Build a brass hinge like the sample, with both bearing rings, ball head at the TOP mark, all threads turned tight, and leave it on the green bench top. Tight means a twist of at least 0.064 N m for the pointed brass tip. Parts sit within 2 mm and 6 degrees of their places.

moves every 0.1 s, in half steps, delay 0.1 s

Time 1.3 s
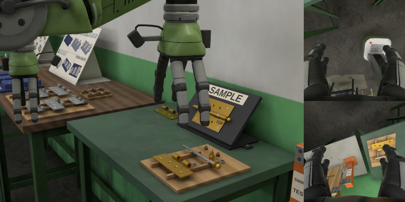C516 R514547405500600500474500597126t518426647i518574647m482574647r482426647e456503357 L422570470500600500526500403126t518574647i518426647m482426647r482574647e377530412

R498498496 L498498498
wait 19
Re502496500 Le504512504
hold
hold
hold
hold
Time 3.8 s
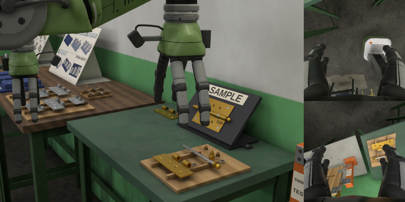C516 R514547405500600500474500597126t518426647i518574647m482574647r482426647e456502357 L422570470500600500526500403126t518574647i518426647m482426647r482574647e377531413

B501502500
B503507499
B507515498
R498500504 B512524496
B516532495
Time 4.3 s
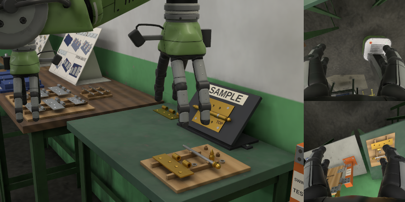C516 R515547407500600501475499597126t518426647i518574647m482574647r482426647e457502363 L423569474500600500526500403126t518574647i518426647m482426647r482574647e379531419

B519539494
B522545494
B524550493
B526554492
B528557492
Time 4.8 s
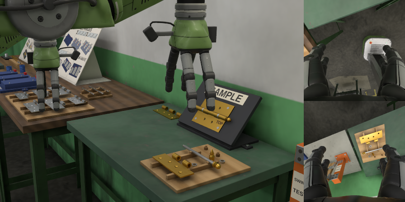C516 R521548428500600500477500597126t518426647i518574647m482574647r482426647e461502382 L431570496500600500523500403126t518574647i518426647m482426647r482574647e384531440

B528558492
B528558492
B528557492
B527555492
B525551492
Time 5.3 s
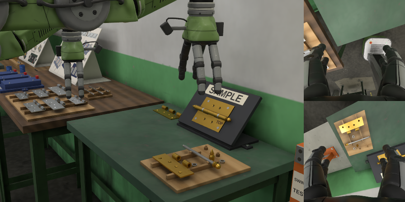C516 R530548458500600500480500598126t518426647i518574647m482574647r482426647e469502413 L442570529500600500520500402126t518574647i518426647m482426647r482574647e393531473

B522546493
B519540494
B516533495
B512525496
B508517498
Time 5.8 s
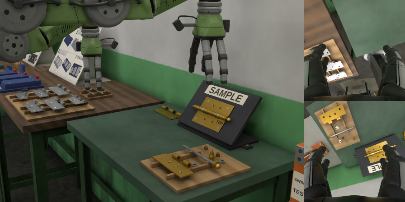C516 R538548481500600500482500598126t518426647i518574647m482574647r482426647e476503439 L452570554500600500518500402126t518574647i518426647m482426647r482574647e402531501

B504509499
hold
hold
hold
hold
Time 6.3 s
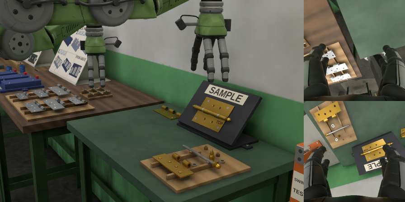C516 R539547483500600500483500598126t518426647i518574647m482574647r482426647e476503441 L453569557500600500518500402126t518574647i518426647m482426647r482574647e403531503

hold
hold
hold
hold
hold
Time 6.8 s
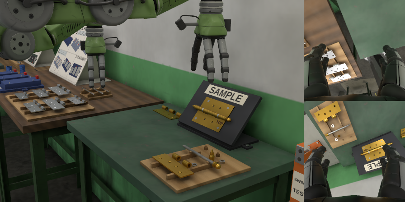C516 R539548484500600500483500598126t518426647i518574647m482574647r482426647e476502441 L453570557500600500518500402126t518574647i518426647m482426647r482574647e403531503

hold
R498504498 L498504498
R498518500e502518502 L498520500e502520502
R496532498e502534500 L498534500e502536502
R496540498e500540500 L498540498e502540502
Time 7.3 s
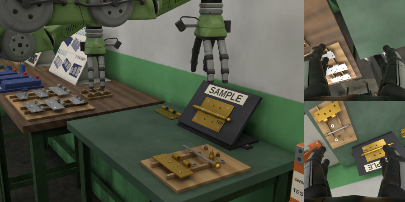C516 R539549484500600500483500598126t518426647i518574647m482574647r482426647e476504441 L453572557500600500518500402126t518574647i518426647m482426647r482574647e403533503

R498534496e502536500 L500534498e502536502
R498522496e502524500 L498522496e502526502
hold
hold
L498498498
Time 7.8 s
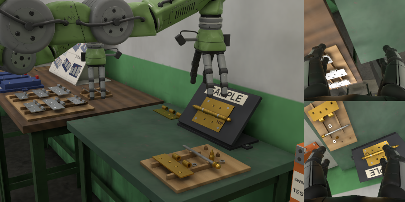C516 R539557484500600500483500598126t518426647i518574647m482574647r482426647e476512441 L453579557500600500518500402126t518574647i518426647m482426647r482574647e403541503

hold
hold
hold
L504498496500500498500
L513498491499500492500
L525498488495500488500
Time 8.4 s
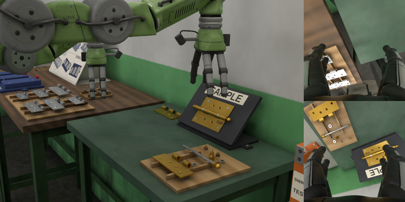C516 R539557484500600500483500598126t518426647i518574647m482574647r482426647e476512441 L454579557501600500518499402126t518574647i518426647m482426647r482574647e403541503

L537496485493500481500
L550492482494500475500
L558488479494500471500
L568482477493500467500
L578474478493500461500
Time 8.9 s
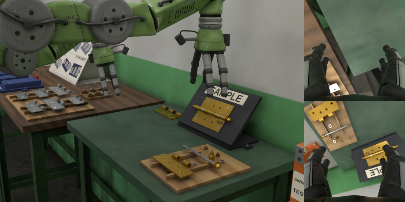C516 R539557484500600500483500598126t518426647i518574647m482574647r482426647e476512441 L470577552524597493516489402126t518574647i518426647m482426647r482574647e404543504

L586466481494498455500
L591456485494498451500
L595444488494496445500
L595432494497494444500
L590418501501492442500
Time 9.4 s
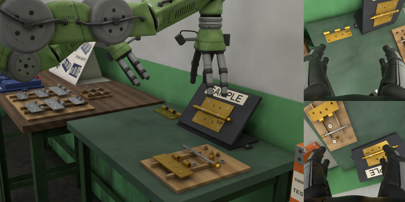C516 R539557484500600500483500598126t518426647i518574647m482574647r482426647e476512441 L494566548560579489512478403126t518574647i518426647m482426647r482574647e405547505

L586406509503490438500
L577398518505486436500
L564390525505482438500
L549384534507478438500
L535382541509476439500
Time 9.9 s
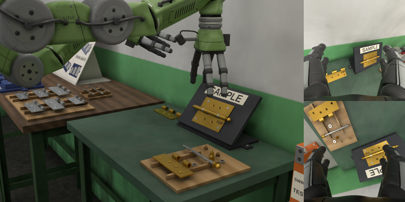C516 R539557484500600500483500598126t518426647i518574647m482574647r482426647e476512441 L516538553593537500510474404126t518574647i518426647m482426647r482574647e407551506

L518384548509472441500
L502388552507468444500
L486396555506466448500
L473404556506464452500
L463416555506464456500
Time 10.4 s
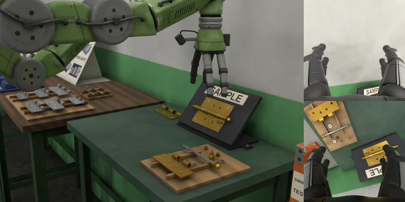C516 R539557484500600500483500598126t518426647i518574647m482574647r482426647e476512441 L518508568595488527523472407126t518574647i518426647m482426647r482574647e408554507

L456428553503464460500
L450440550501464464500
L446450546501464468500
L445460540498468472500
L447468534498472476500
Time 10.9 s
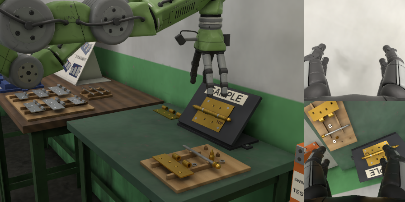C516 R539557484500600500483500598126t518426647i518574647m482574647r482426647e476512441 L505490585571458557542461418126t518574647i518426647m482426647r482574647e406548504

L450476528498474480500
Re502504502 L454486526495472484500e496476494
L453498534491470485500
L462490529491476489500
L476492518493484493500
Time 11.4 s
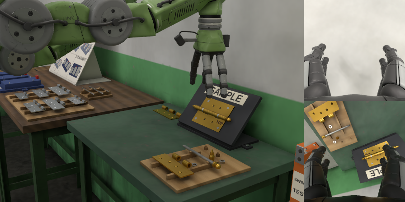C516 R539557484500600500483500598126t518426647i518574647m482574647r482426647e476512441 L495486590556450566548455425126t518574647i518426647m482426647r482574647e403541502

hold
hold
L496496494
hold
hold
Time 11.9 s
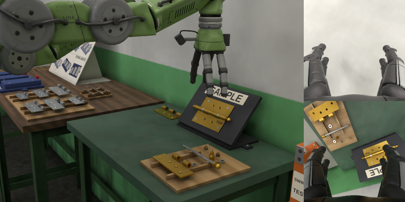C516 R539557484500600500483500598126t518426647i518574647m482574647r482426647e476512441 L493486592552451570551452429126t518574647i518426647m482426647r482574647e404541502

hold
hold
L496496496
hold
L496496496
hold
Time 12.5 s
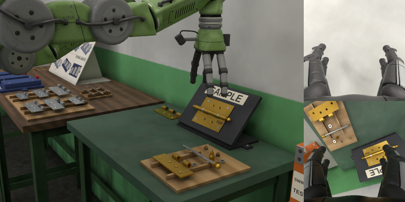C516 R539557484500600500483500598126t518426647i518574647m482574647r482426647e476512441 L493485592552451570551452429126t518574647i518426647m482426647r482574647e403541502

hold
R496502494500494500500t500503500i500497500m500497500r500503500 L486502505494494496500t500497500i500503500m500503500r500497500
R493506489500486500500t500509500i500491500m500491500r500509500 L473508514489488489500t500491500i500509500m500509500r500491500e500502500
R489510483500476500500t500512500i500488500m500488500r500512500 L458522527479480482500t500488500i500512500m500512500r500488500e506512502
R486516479500466500500t500510500i500489500m500489500r500511500 L447538538470472479500t500490500i500511500m500511500r500489500e510512505
R484520475500460500500t500507500i500489500m500489500r500511500 L448562542459468481500t500493500i500511500m500511500r500489500e512506505
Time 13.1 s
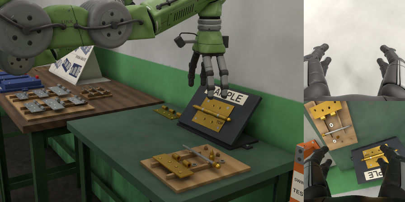C516 R538559482500600500472500596114t518435647i518565647m482565647r482435647e475514440 L488488596542454578553442438115t518565647i518435647m482435647r482565647e403541501

R484522473500456500500t500505500i500489500m500489500r500511500 L457586537453470486500t500494500i500511500m500511500r500489500e514506505
R484522473500456500500t500505500i500489500m500489500r500511500 L466600527452474492500t500495500i500511500m500511500r500489500
R484522473500456500500t500506500i500489500m500489500r500511500 L476610518450480498500t500494500i500511500m500511500r500489500
R484520473500456500500t500507499i500489495m500489495r500511495 L489614509450484500500t500493499i500511495m500511495r500489495e511498507
R484522473500456500500t500508500i500489491m500489491r500511491 L498614502450486504500t500492500i500511491m500511491r500489491e521502510
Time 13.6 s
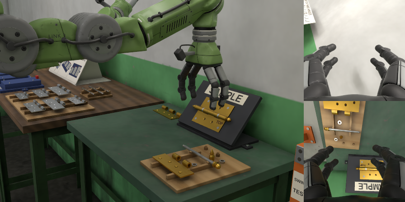C516 R534565476500600500437500577087t518445647i518549647m482549647r482451647e470520435 L477513606517488598556420480088t518555647i518451647m482451647r482549647e405542502

R484522475498456502500t500509499i500488485m500488485r500512485 L507614493451490506500t500491499i500512485m500512485r500488485
R484522475498456502500t500509496i500489488m500489488r500511488 L513612485451494508500t500491496i500511488m500511488r500489488
R482522472500456500500t500509492i500496493m500496493r500504493 L520610476449496510500t500491492i500504493m500504493r500496493
R482522472500456500500t500509488i500497497m500497497r500503497 L527604466447500510500t500491489i500504498m500504498r500496498e533492517
R484522473500456500500t500512488 L532594454445504512500t500489488i500502499m500502499r500498499
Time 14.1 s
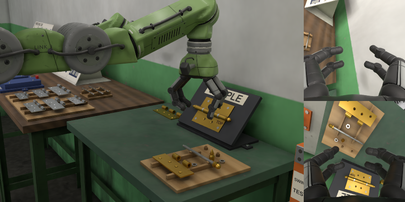C516 R530571469500600500410500544055t518459643i518531631m482531631r482469631e465525430 L479546604508533594562424522055t518540643i518469631m482469631r482531631e410541505

R484522473500456500500t500510498i500492498m500492498r500508498 L538586449445506514500t500491497i500507498m500507498r500494498
R484522473500456500500t500497503i500499500m500499500r500501500 L545576441445508512500t500503502i500501500m500501500r500499500
R484522475500456502500t500498499 L549570436445510512500t500502499
R484522475500456500500t500500495 L556562432445512512500t500499496
R484524473500456500500t500504494 L562556431445514512500t500495495i500499500m500499500r500501500
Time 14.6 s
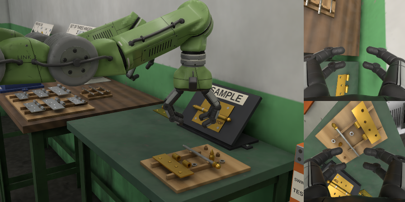C516 R526578462500600500400500499045t518467634i518528630m482528630r482472630e459531424 L492573587505579562573455552045t518533634i518472631m482472631r482528631e424535511

R484524473500456500500t500503499i500493498m500493498r500507498 L566548429447516510500t500496498i500507497m500507497r500493497
R484522475500456500500t500499500i500501500m500501500r500499500 L568544427447516508500t500500499i500499500m500499500r500501500
R486520475498458500500t500501500m500501501 L570544425447516508500t500499500
R486520477498462500500i500504501r500496501 L568542429449516506500i500496501m500496501r500504501
R489516483500472502500e493504493 L553532444462512503500t500499500e560486529
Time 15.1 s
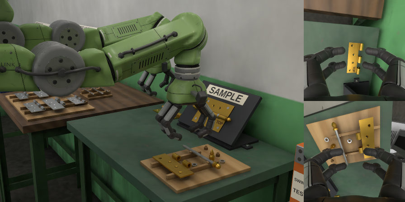C516 R522584456500600500407500463042t518470631i518528630m482527630r482472630e454533420 L509586568501598521583487555041t518530631i518472630m482472630r482528630e439528519

R493508489500484500500m500501500e496496494 L533520465476508502500e541494519
R495502494500492500500e498494498 L515508483488504499500e521496512
Re502496500 L502500494496502498500e508498505
R496498496 Le502502502
hold
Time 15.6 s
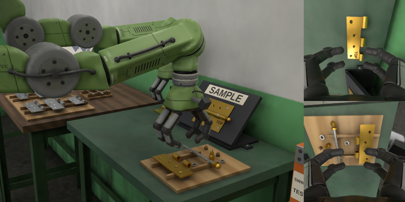C516 R521586454500600500414500449042t518471631i518529630m482529631r482471630e452533418 L517592559499600500586501550042t518529631i518471630m482471630r482529630e449525523

hold
hold
L498498500
L498498500
hold
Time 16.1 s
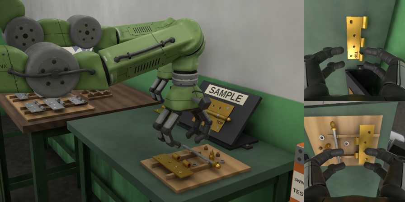C516 R521586453500600500414500449042t518471631i518529630m482529631r482471630e452533418 L517592559500600500586500550042t518529631i518471630m482471630r482529630e449525523

hold
R496502496t500503500i500497500m500497500r500503500 L500502498t500497500i500503500m500503500r500497500
R496510494t500509500i500492500m500491500r500508500 L504508498t500494500i500508500m500508500r500492500
R495520494t500502499i500498499m500498499r500502499 L510514499t500495500i500511500m500511500r500489500
R495526492t500505498i500491497m500491496r500509497 L514520501i500505500m500505500r500495500
R495528492500502500500t500501500i500497500m500496500r500503500 L514524501500502498500t500499500i500505500m500505500r500495500
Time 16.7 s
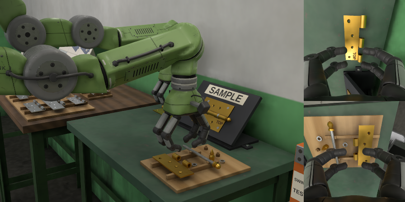C516 R520589453500600500414500449032t518476630i518525630m482524630r482475630e452535418 L519595559499600500586500550029t518523631i518479631m482479631r482521631e450525524

R495526494i500496501m500496501r500504501e500506498 L514522503t500499500e517508507
R494522496t500502501i500497502m500498502r500503502e500498500 L512518503t500497500e517510507
R496518498t500503501 L510518503t500496500
R498514498t500500499i500499500m500498500r500501500 L506516502t500498499i500503499m500503499r500497499
R498514498t500505497i500491495m500490495r500509495 L500516502t500498500i500500501m500500501r500500501
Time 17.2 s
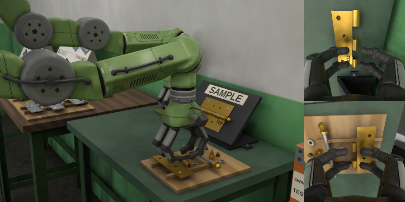C516 R519596452500600500413500450022t518480631i518519631m482519631r482481631e450536417 L523601561500600500587500550022t518520631i518482630m482482630r482518630e454527525

R498512498t500502500i500499500m500499500r500501500 L498512500i500499500m500499500r500501500
R498506498t500502500i500496499m500497499r500504499 L498508498
Rt500499501i500504502m500505502r500496502
hold
Rt500500501
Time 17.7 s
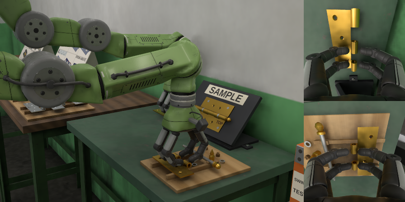C516 R519598452500600500413500450018t518482630i518516630m482516630r482484630e450538417 L523604561500600500587500550021t518518631i518482630m482482630r482518630e455528526

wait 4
L496496496
hold
hold
hold
Rt500506500i500496501m500496501r500504501 Lt500495500i500505500m500505500r500495500
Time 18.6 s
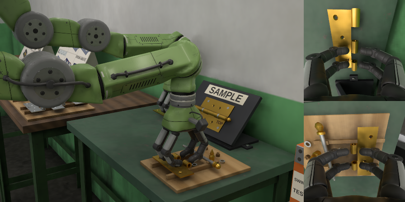C516 R519598452500600500413500450020t518482631i518518630m482518630r482482630e450538417 L523604561500600500587500550021t518518631i518482630m482482630r482519630e455528526

L498500500500500502500
Rt500505500i500495500m500495500r500505500 Lt500495500i500505500m500505500r500495500
Rt500499500i500495500m500495500r500505500 L498496498t500497500i500505500m500505500r500495500
Ri500497500m500495500r500505500 Lt500497500i500505500m500505500r500495500
Ri500499500m500499500r500501500 Lt500500499i500503499m500503499r500497499
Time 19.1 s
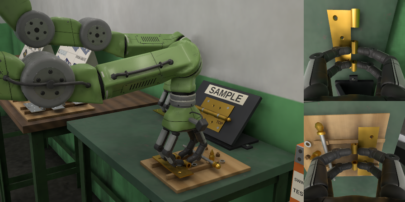C516 R519598452500600500413500450011t518486631i518513631m482513631r482487631e450538417 L523604561499600500587501550010t518513631i518487631m482487631r482513631e455527526

Rt500504498i500493496m500493496r500507496 Lt500496496i500509494m500509494r500491494
Rt500509494i500487491m500487491r500514491 Lt500491493i500515490m500515490r500484489
Rt500512493i500482488m500482488r500518488 L496498498t500490493i500516489m500516489r500483488
R498498498i500484490 L491498491500496498500r500483489
R498496498t500510494e502514500 L479498484500492498500e492506495
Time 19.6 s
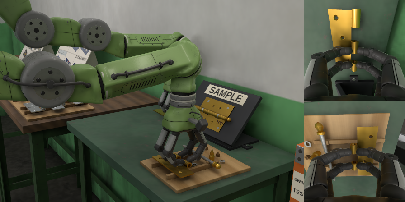C516 R520598452500600500413500450007t518488630i518511630m482511630r482488630e450538417 L523604561500600500587500550008t518512630i518489630m482489630r482512630e455528526

R498492498 L464496471500486500500t500491494
R498488498 L453496462500480500500
R498478498 L449496456500472500500
R496468498 L450498454500466500500
R496462500500504500500 L454498452500460502500
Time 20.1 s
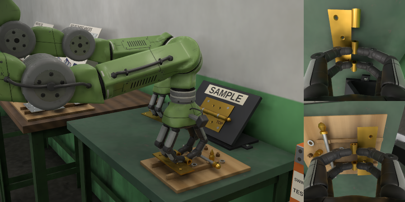C516 R519595452500600500413500450007t518488630i518511630m482511630r482488630e450539417 L513604552501600500576500565007t518512629i518489630m482489630r482512630e444534519

R496462502500508500500 L458498448500456502500
R494472505500516500500 L462498449500452502500
R489484507500526500500 L462500449500450502500
R487492507500530500500 L466498447500450500500
R485496507500530500500 L466498447498450500500
